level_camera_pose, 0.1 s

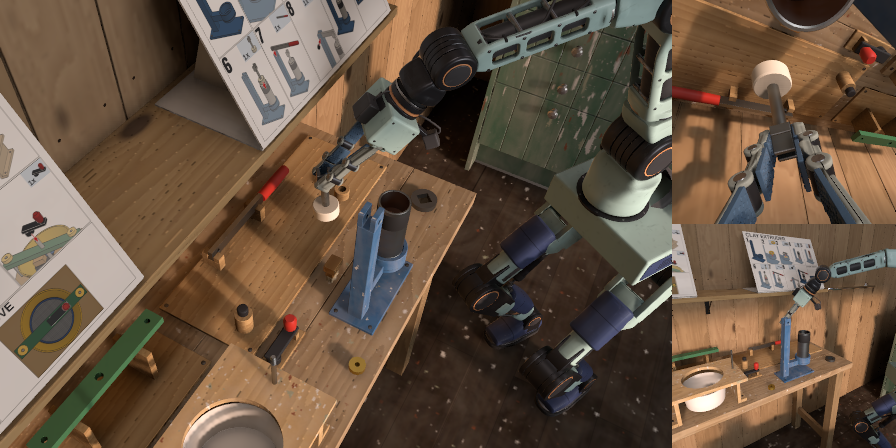R 21 770 752, -59 80 -7, 15 3 -99, 19. Base. Camera 999, 4 77 64, 100 -5 0
R505692438441580493515503401019 B500500500

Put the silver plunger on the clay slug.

R511680435441580506498505400000
